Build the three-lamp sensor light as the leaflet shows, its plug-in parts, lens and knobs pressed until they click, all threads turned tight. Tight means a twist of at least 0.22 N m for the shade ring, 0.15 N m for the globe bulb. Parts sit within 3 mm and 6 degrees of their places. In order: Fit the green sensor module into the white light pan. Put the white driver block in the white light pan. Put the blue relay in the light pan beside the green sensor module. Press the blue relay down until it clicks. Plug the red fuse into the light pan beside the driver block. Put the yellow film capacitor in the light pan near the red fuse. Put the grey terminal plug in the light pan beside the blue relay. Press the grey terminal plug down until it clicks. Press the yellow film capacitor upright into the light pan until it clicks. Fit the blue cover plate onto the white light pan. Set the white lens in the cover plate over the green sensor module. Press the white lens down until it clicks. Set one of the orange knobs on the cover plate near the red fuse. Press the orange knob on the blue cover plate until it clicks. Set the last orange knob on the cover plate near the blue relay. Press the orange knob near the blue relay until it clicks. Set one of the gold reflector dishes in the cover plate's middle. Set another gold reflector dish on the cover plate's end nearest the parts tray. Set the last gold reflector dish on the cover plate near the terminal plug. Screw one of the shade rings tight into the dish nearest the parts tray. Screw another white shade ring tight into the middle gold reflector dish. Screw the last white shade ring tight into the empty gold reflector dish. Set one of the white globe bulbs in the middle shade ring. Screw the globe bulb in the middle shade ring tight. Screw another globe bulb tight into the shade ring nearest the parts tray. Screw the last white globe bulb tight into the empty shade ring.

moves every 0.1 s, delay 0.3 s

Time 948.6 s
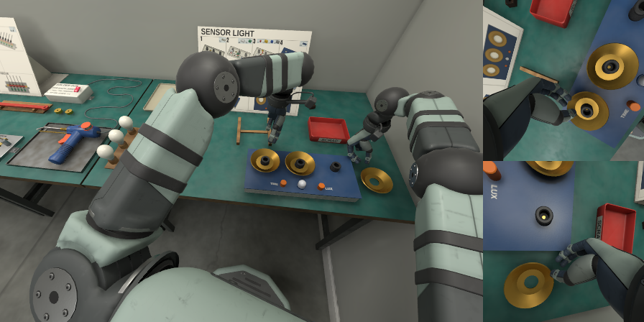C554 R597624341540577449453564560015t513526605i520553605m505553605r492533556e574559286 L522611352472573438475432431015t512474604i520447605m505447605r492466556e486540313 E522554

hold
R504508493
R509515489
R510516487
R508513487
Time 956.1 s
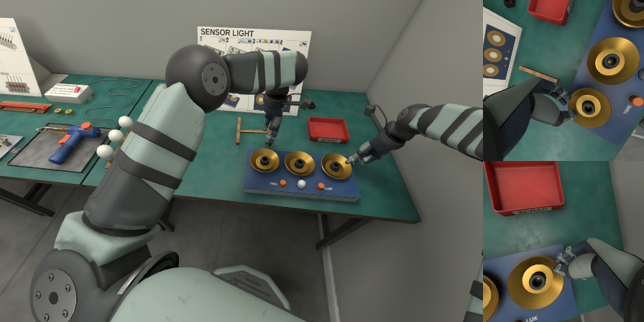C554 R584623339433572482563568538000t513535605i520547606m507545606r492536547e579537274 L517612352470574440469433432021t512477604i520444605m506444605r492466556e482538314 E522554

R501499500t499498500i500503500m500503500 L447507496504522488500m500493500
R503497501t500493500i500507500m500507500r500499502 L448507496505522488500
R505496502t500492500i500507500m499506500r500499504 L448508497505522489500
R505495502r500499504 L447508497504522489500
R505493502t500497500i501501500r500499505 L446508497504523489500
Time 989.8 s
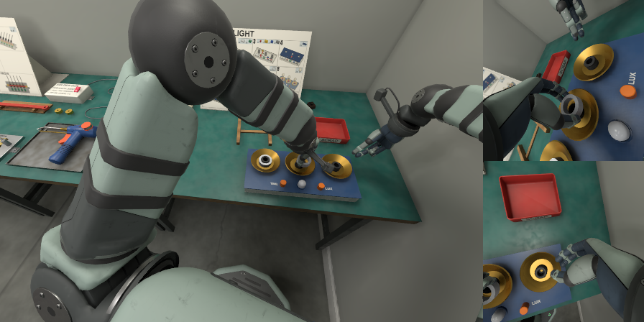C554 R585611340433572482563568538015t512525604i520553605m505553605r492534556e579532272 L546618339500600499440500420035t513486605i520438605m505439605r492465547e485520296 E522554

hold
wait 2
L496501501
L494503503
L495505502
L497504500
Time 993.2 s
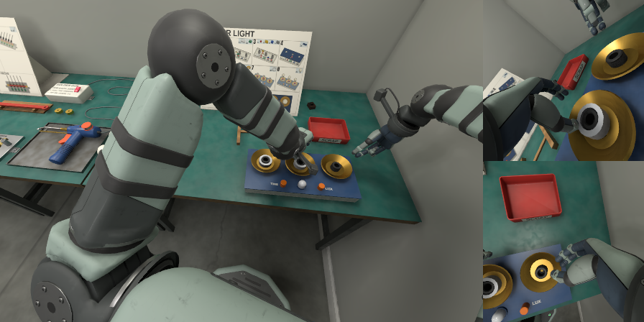C554 R585611340433572482563568538015t512525604i520553605m505553605r492534556e579532271 L547621351516596521442527423049t509493604i520431606m506431605r492467555e485526303 E522554

L502500476t505503500e502501499
L491501477t504507500e500496497
L483502481t502510501
L477502490t499512501
L474501500t495513501
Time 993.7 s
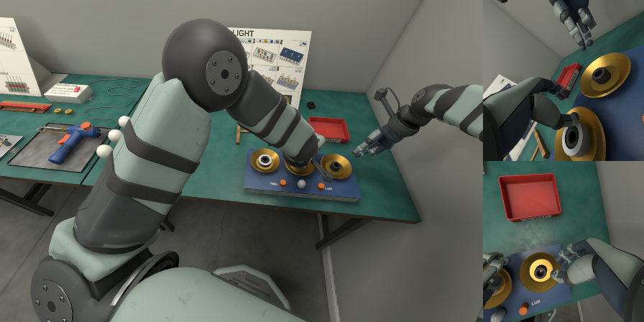C554 R585611340433572482563568538015t512525604i520553605m505553605r492534556e578532271 L553620344517596522442528423038t515482604i520431606m506431605r492467556e488528302 E522554

L477501511t493510500
L484501520t491505500
L495500523t492499500
L505500521t495496500
L514500514t498494500
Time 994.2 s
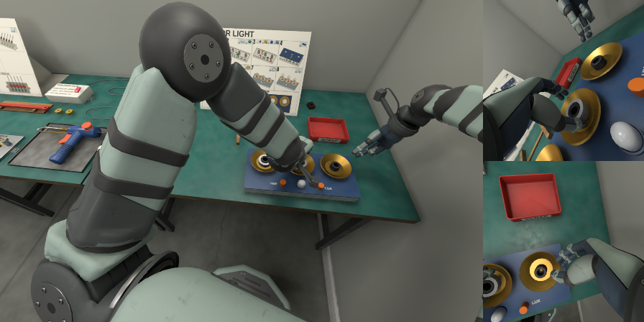C554 R585611340433572482563568538015t512525604i520553605m505553605r492534556e579532272 L544621343516596522442527423055t516499604i520431606m506431605r492467556e483525303 E522554

L520499507t500494500
L521499497t502494500
L519499488t505495500
L512500479t507498501
L503501474t508502501
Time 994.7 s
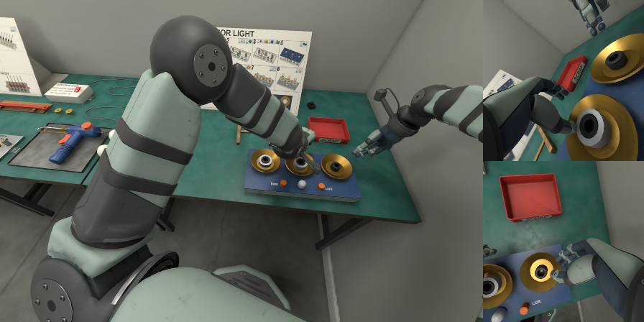C554 R585611340433572482563568538015t512525604i520553605m505553605r492534556e579532271 L550621351516596522442527423050t506494604i520431606m506431605r492467556e484528306 E522554

L492501474t507506501
L482502479t505510501
L476502490t500512501
L474501501t497512500
L478501512t494510500
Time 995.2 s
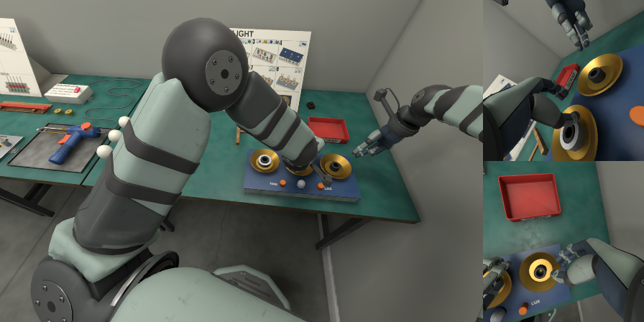C554 R585611340433572482563568538015t512525604i520553605m505553605r492534556e578532271 L553621343517596522442527423038t515482604i520431606m506431605r492467556e488527301 E522554

L484501519t492505500
L495500523t492499500
L505500522t493494500
L514499515t497493500
L519499507t500493500
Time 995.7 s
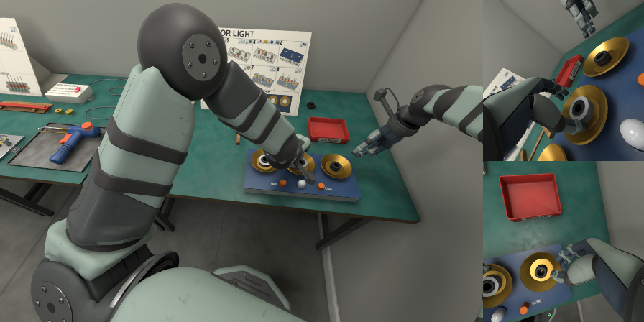C554 R585611340433572482563568538015t512525604i520553605m505553605r492534556e579532272 L544621346516596522442527423057t514500604i520431606m506431605r492467556e482525304 E522554

L520499496t501494500
L519500487t505494500
L512500479
L503501474t508502501
L492501475t507506501
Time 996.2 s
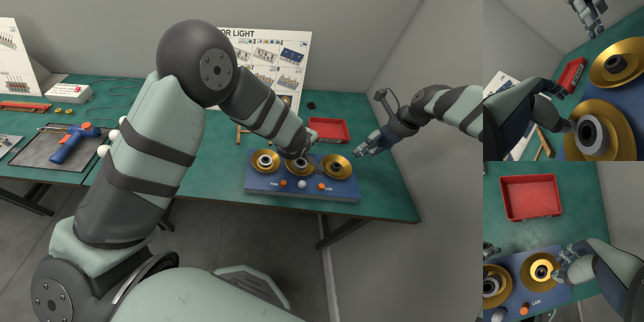C554 R585611340433572482563568538015t512525604i520553605m505553605r492534556e579532271 L552621350516596522442527423046t506489604i520431606m506431605r492467556e485529305 E522554

L484502480t505510501
L485502489t501512501
L491501496t497512501
Lt496510500
Lt494506500
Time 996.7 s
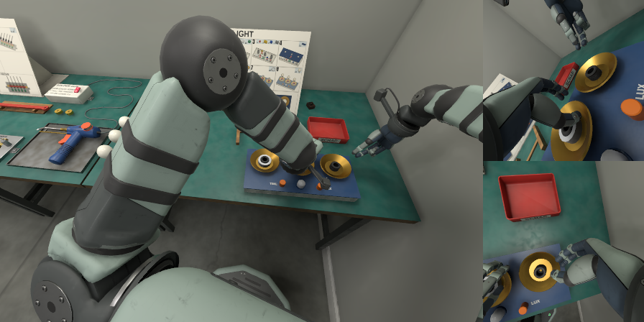C554 R585611340433572482563568538015t512525604i520553605m505553605r492534556e578532272 L551621341516596522442527423041t518485604i520431606m506431605r492467556e487527301 E522554

L497499500t494503500
L489499501t495500500
L481499504t496498500
L481499511t496496499
L487499518t497494499
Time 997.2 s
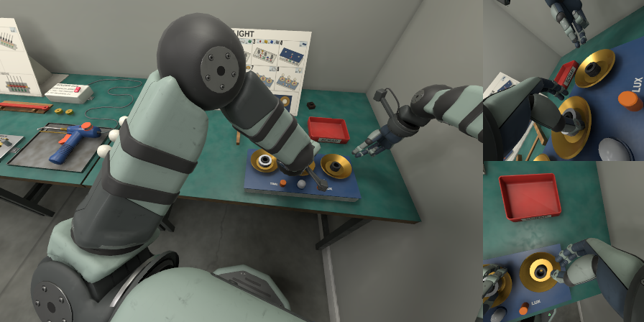C554 R585611340433572482563568538015t512525604i520553605m505553605r492534556e578532272 L549622340516596522442527423054t514498605i520431606m506431605r492467556e487526301 E522554

L497500521t498494500
L506500520t500494500
L515500514t501495500
L520499507t502496500
L521499497t503497500
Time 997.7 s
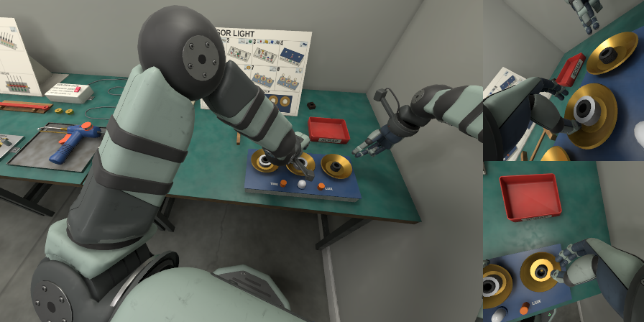C554 R585611340433572482563568538015t512525604i520553605m505553605r492534556e579532271 L544622348516596522442527423049t509493604i520431606m506431605r492467556e482526305 E522554

L519499487
L511500479t505501501
L503501475t506504501
L492501476t505508501e500497496
L482501480t503511501
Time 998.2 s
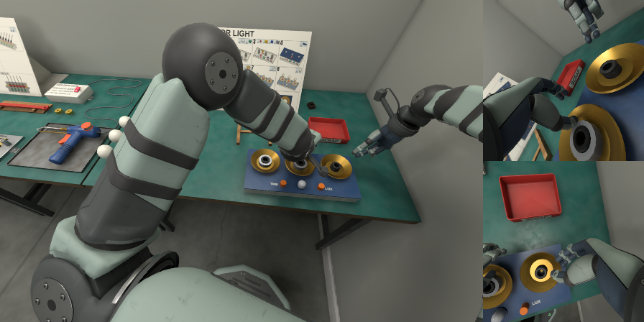C554 R585611340433572482563568538015t512525604i520553605m505553605r492534556e579532271 L553621349516596522442527423041t509485604i520431606m506431605r492467556e487529304 E522554

L474500488t499512501
L472500494499500501500t496511500
L481501500494500505500t494508500
L493503501488500509500t496501500
L499505502485500511500t497499500
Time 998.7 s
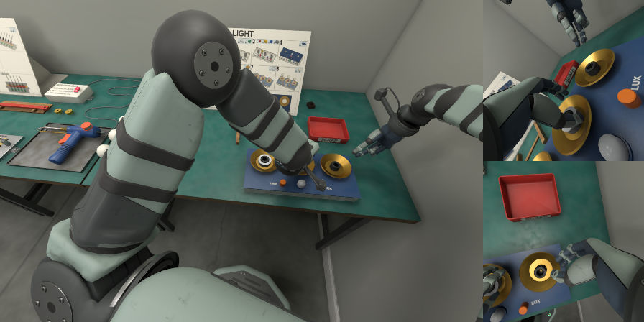C554 R585611340433572482563568538015t512525604i520553605m505553605r492534556e578531272 L549621340516596521442527423046t519489605i520431606m506431605r492467556e486526302 E522554

L500505500486500511500
L500502500492500507500t498499499
L499500499
Lt500498500
hold
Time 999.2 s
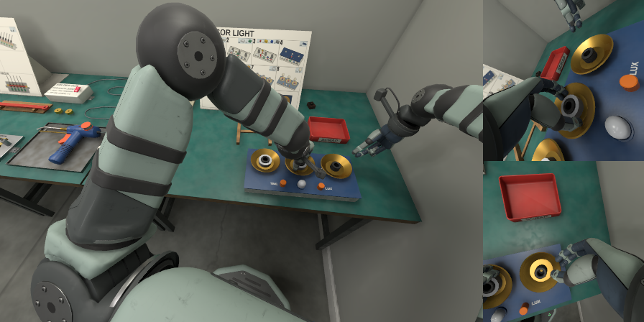C554 R585611340433572482563568538015t512525604i520553605m505553605r492534556e578532271 L544623340500600501440501420048t513492605i520431606m506432605r492467556e482525304 E522554

Lt501498500i500502500m500502500
Lt501495500i500505500m500505500
hold
Lt500495500i500505500m500505500
Lt500501500i500506500m500505500
Lt500501500i500503500m500505500
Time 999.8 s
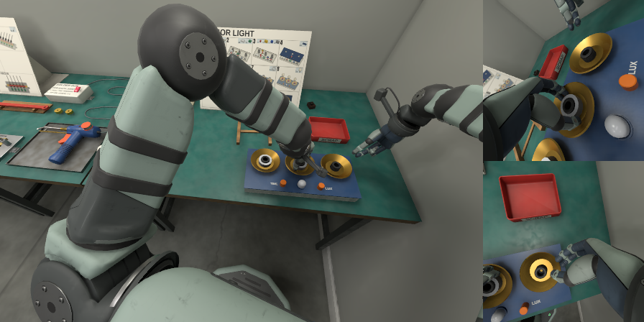C554 R585611340433572482563568538015t512525604i520553605m505553605r492534556e579532271 L544623340500600500440500420041t513488604i520434606m506435605r492467556e482525304 E522554

Lt500495499m500502499
Lt501484497i499506498m500505498r500500498
Lt502476495i499511498m499508497
Lt502475494i499512497m499510497r500500497
L499499499500502500500t502475494i498514497m499512496
L500499500500509500500r500500498
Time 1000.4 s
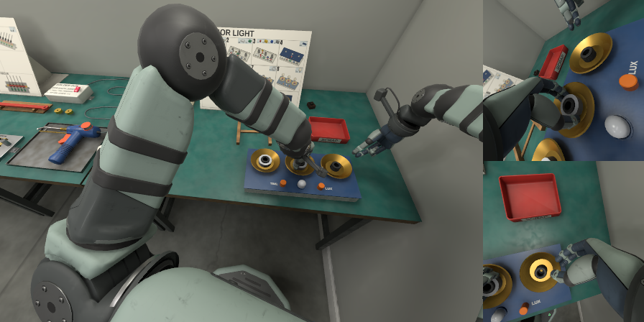C554 R585611340433572482563568538015t512525604i520553605m505553605r492534556e579532271 L544624340500600500440500420035t513486604i520437605m506438605r492467555e482525304 E522554

L499499500500517500500r500500498
L499499500500521500500i499514497r500500498
L499499500500521499500
L499499499500521499500r500500498
L499499499500521500500
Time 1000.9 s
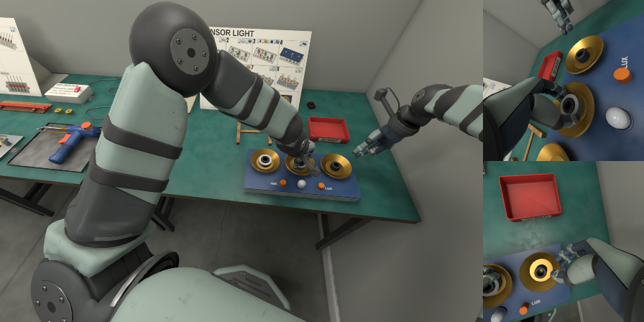C554 R585611340433572482563568538015t512525604i520553605m505553605r492534556e579532271 L544624340499600500428500431034t513485604i519438605m504439605r492467551e479525306 E522554

L499499499500521500500
L498499499500522500500t501475493r500499498
L498499499501522500500
L498499500501522500500
L498499500500521500500
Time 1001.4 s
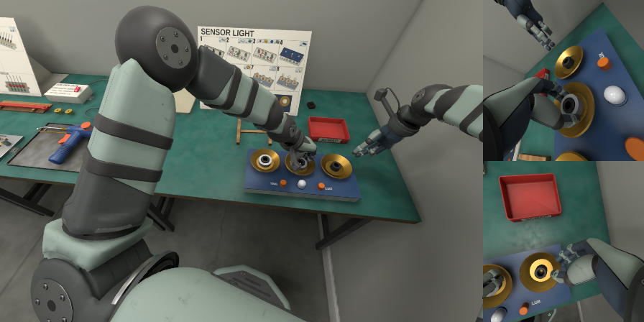C554 R585611340433572482563568538015t512525604i520553605m505553605r492534556e578531271 L544624340500600500407500463034t513485604i520438606m504439605r492466549e473527311 E522554

L498499500500521500500r500499499
L498499500500521500500
L498499499500521500500
L497499500500521500500
L497499500500521500500
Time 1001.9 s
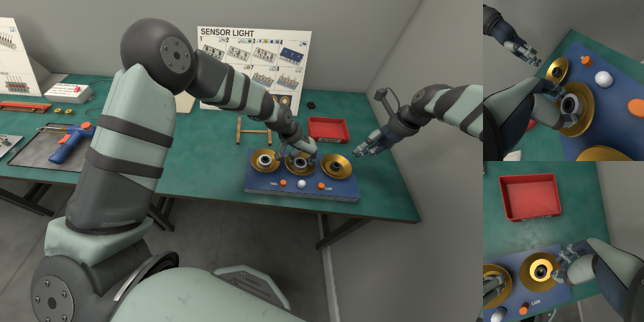C554 R585611340433572482563568538015t512525604i520553605m505553605r492534556e578531271 L544624340500600500400500502034t513484604i520437606m504439605r492465547e470531315 E522554

L497500500500521500500t500477493m501512496r499499500
L497500499501521500500
L497499500501521501500
L497500500500521501500
L497500500500521501500
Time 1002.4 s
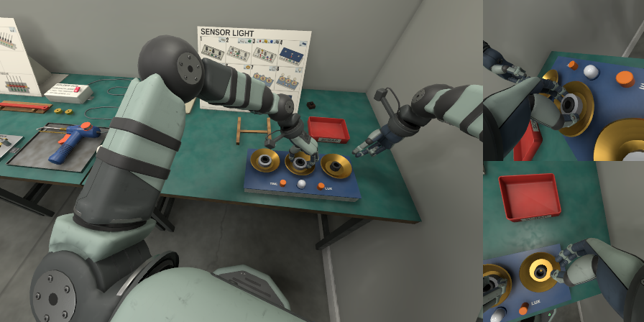C554 R585611340433572482563568538015t512525604i520553605m505553605r492534556e578531271 L544624340500600500408500540034t513483604i520437606m505438605r491464547e472537318 E522554

L497500500500521500500
L497500500500521500500
L497500500500521501500t503478494i498516496
L497500500501521501500
L497500500501521501500
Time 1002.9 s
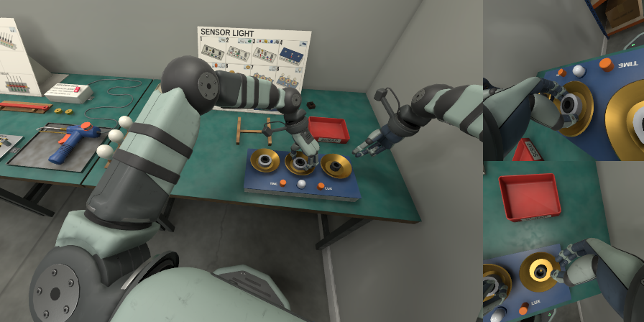C554 R585611340433572482563568538015t512525604i520553605m505553605r492534556e578531271 L544624340501600500431501572034t511483604i520437606m506438605r491464547e477545320 E522554

L496500500500521501500
L496500500500520501500
L496500500500512501500
hold
Lt505478494
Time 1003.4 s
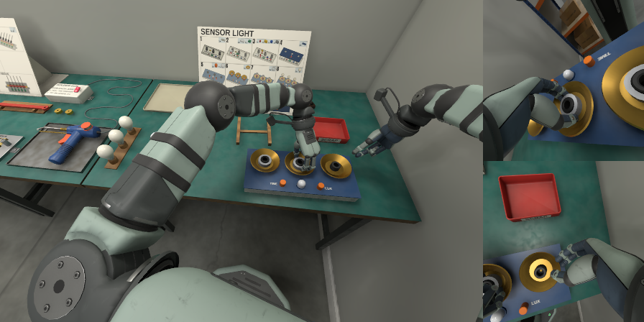C554 R585611340433572482563568538015t512525604i520553605m505553605r492534556e578531271 L544624340501600500464500593034t511483604i520437606m506437605r491464547e483555321 E522554

hold
Lt504483496i498512497m499511497
L496499500t501494499i499504499m500504499
Lt500501500i500499500m501500500
Lm501499500
Lt500501500
Li501500500m500500499
L498499500500496500500t500503500i500498500m500499500
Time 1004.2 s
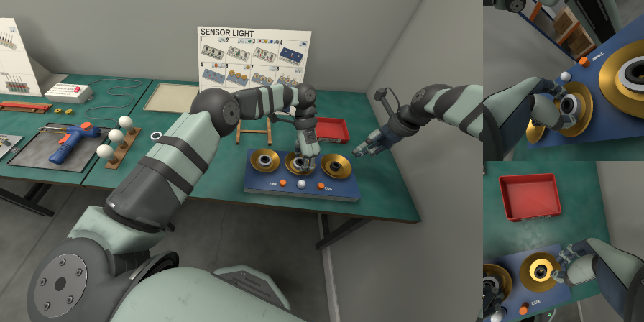C554 R585611340433572482563568538015t512525604i520553605m505553605r492534556e578531271 L544624339501600500471500596036t510484604i520435605m505436605r491464547e485559321 E522554

L499498500500480500500t501506500i500495500m500496500r500501502
L499498499500461500500t502505501i499495500m500496500r501502505
L499498499500451500500i499498500r501502506
L499499499500449500500t503503501i500501500m499500500r500501505e474461495
L499500499499448500500t503503500m500501500r500501504
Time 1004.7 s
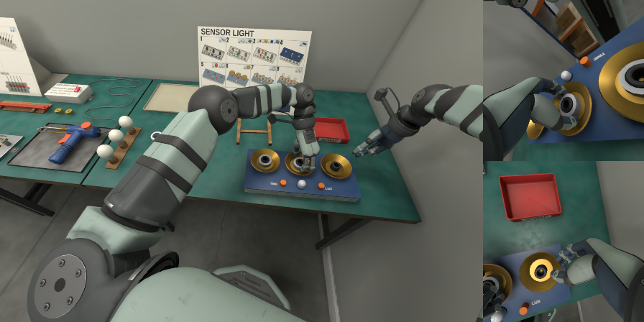C554 R585611340433572482563568538015t512525604i520553605m505553605r492534556e578531271 L544624340501600500466500594041t510486604i521433606m506433605r491464547e483555321 E522554

L499500499499449500500m500502500
L499500499500450500500t502503500
L499499499500449500500
L499499498500449500500
L500499498500450500500
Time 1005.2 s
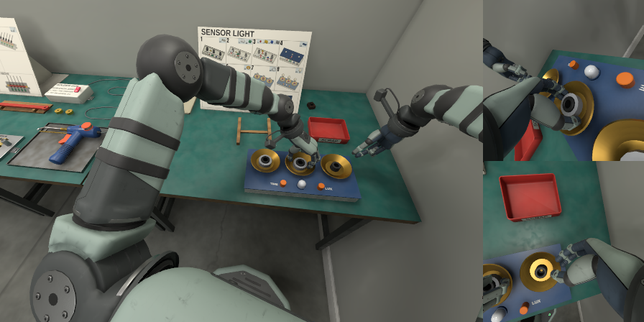C554 R585611340433572482563568538015t512525604i520553605m505553605r492534556e579532271 L544624340500600500403500526046t513489605i520431606m505431605r492467555e471536317 E522554

L501500498500451500500
L501500499500453500500
L501500499500470499500t500501500
L500499499500488499500
L499499499500498500500t499499500
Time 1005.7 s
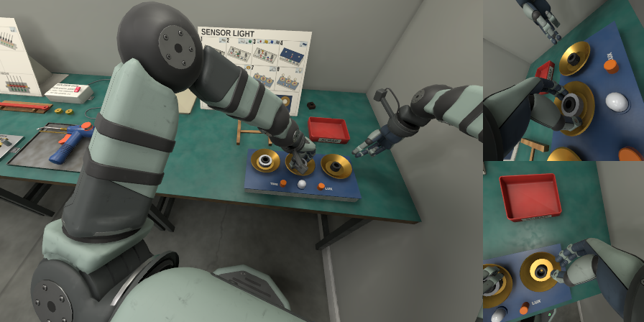C554 R585611340433572482563568538015t512525604i520553605m505553605r492534556e579532271 L544624340499600500421499439047t513491605i520431606m505431605r492467555e476526308 E522554

hold
Li500502500m500502500
Lt500496500i500505500m500505500
Lt500496500m500505500
Lt500495500i500506500m500505500
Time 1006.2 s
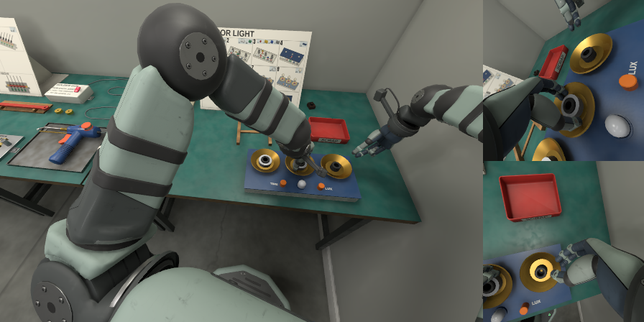C554 R585611340433572482563568538015t512525604i520553605m505553605r492534556e579532271 L544623340500600500440500420047t513491605i520431606m505431605r492467555e482525304 E522554

L499500500t500496500i500506500m500505500
Lt499500500i500506500m500505500
Lt500492499i499504499m500504499
Lt501481496i499508498m500507497r500500498
L498500499500501500500t502473493i498511497m499510496
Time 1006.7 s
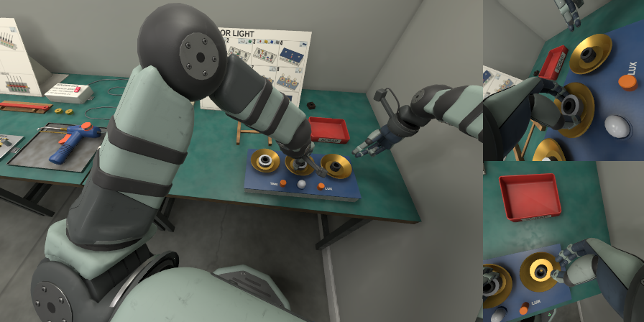C554 R585611340433572482563568538015t512525604i520553605m505553605r492534556e579532272 L544623340500600500440500420038t513488605i520437606m505437606r492467555e482525304 E522554

L499499499500509500500r500500497
L499499500500517500500t502474493i498514497m500512496
L499499500500521500500r500500498
L499499500500521500500t501475493r500500498
L499499499500521500500t499482496i499511498m500509498r500500498
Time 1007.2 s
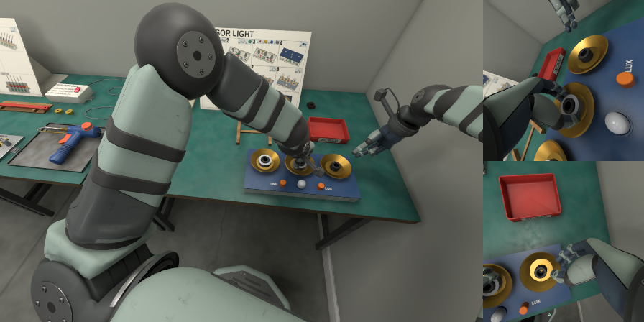C554 R585611340433572482563568538015t512525604i520553605m505553605r492534556e578532272 L544624340499600500436500423035t513486604i520438605m505439605r492467553e481525305 E522554

L499499499500521499500r500500498
L499499499500522499500t499480495i499512497r500499498
L498499499501522500500t499477495i499514497m500511497
L498499499501522500500t499475494i499515497m500512496r500499498
L499499499500521500500
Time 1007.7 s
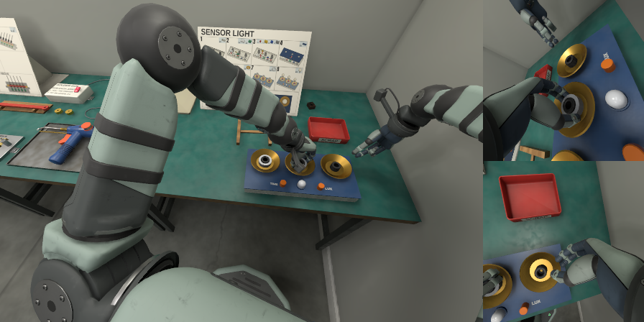C554 R585611340433572482563568538015t512525604i520553605m505553605r492534556e579532271 L544624340500600500410500456035t514485604i520438606m505439605r492467550e474527310 E522554

L499499499500522500500t497476493i499516496r500499499
L498499498500521500500
L498499497500516500500
L499499499500500500500t494477493r500499499
hold
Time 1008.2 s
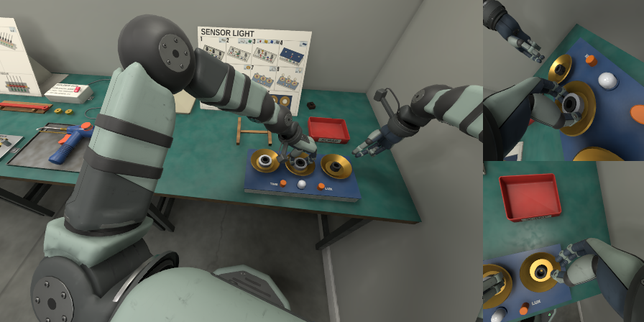C554 R585611339433572482563568538015t512525604i520553605m505553605r492534556e579531271 L544624340500600500400500494033t517484605i520437606m505440605r492465547e471530314 E522554

hold
Lt493477493
hold
Lt495478494i499515496m500510496
R499490499 Lt497489498i500507499m500505499
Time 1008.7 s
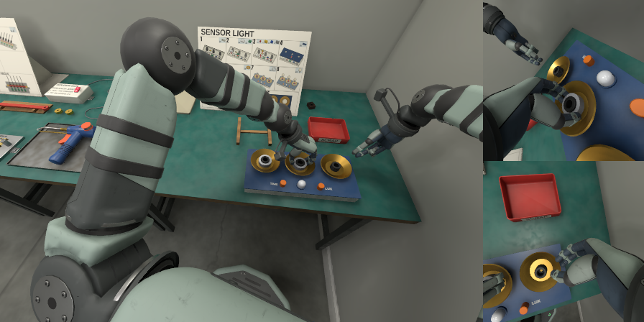C554 R585611339433572482563568538015t512525604i520553605m505553605r492534556e578531271 L544624340500600500400500497033t516484604i520437606m505440605r492464546e471531315 E522554

R499475499 L499500499t501500500i500500501m500500501
R499459499 Lt500501500i500499500m500499500
R499449498 L498499498
R499445498 Lt499500500i500499499m500499499
R498444499 L499498499t500501500i500499500m500499500
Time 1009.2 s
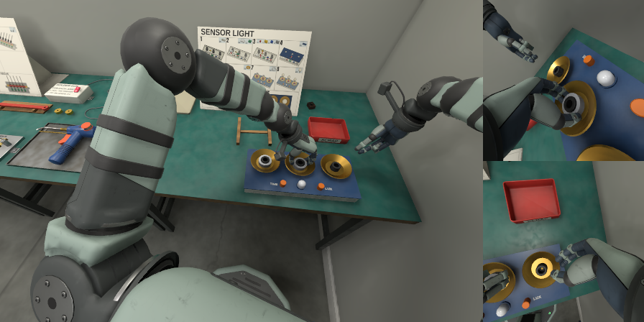C554 R585605340433572482563568538015t512525604i520553605m505553605r492534556e578530270 L544624340500600500400500497036t517486604i520436606m505439606r492464546e471531314 E522554

R498447499 L497489499t500505500i500496500m500495500r500500501
R498454499 L494476501500499500500t498507500i500492500m501489500r500501504
R499468498 L481476505500497500500i500494499m501490499
R499486498 L463487510500496500500t497503500i500498500m500495500r500501504
L450497514500496500500r500501505
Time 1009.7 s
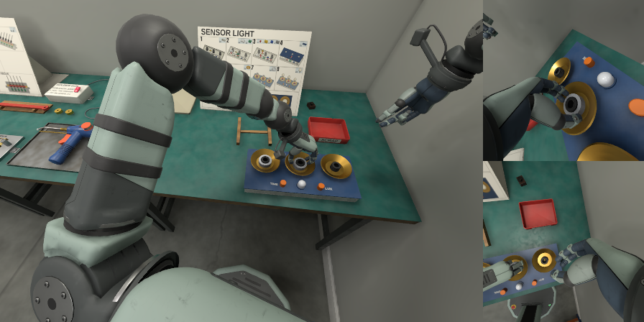C554 R585577340433572482563568538015t512525604i520553605m505553605r492534556e575523265 L544621340500600500400500497042t516488604i520432606m505435606r492464547e470530314 E522554

L447500516500496500500m500501500
L447501515500496500500r500501504
L447501514500496500500
L448502514500496500500
L448504514500496500500
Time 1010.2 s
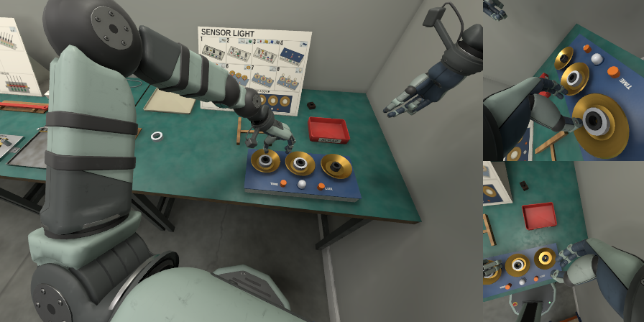C554 R585572340433572482563568538015t512525604i520553605m505553605r492534556e575522265 L523616346500600500401500490052t513493604i520428606m505428605r492466554e456524312 E522554

L447505514500496501500
L448506515500496501500
L448506514500496501500e469509498
L448506514501496500500e470510497
L448506514500495500500e474509497
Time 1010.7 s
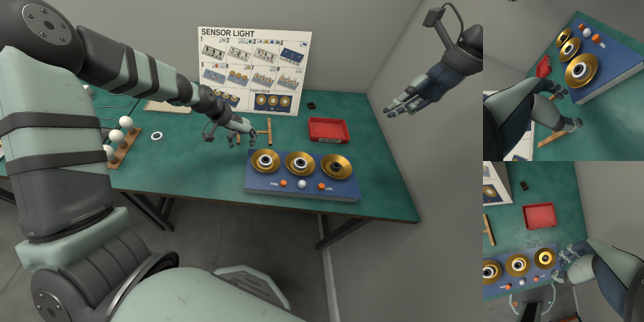C554 R585572340433572482563568538015t512525604i520553605m505553605r492534556e575522265 L495618354500600500402500483052t513493604i520429606m505428605r492466556e437524311 E522554

L448506514500495501500e477510497
L448506514500496501500
L449506514500496500500
L448505515500496500500
L449506514500496501500
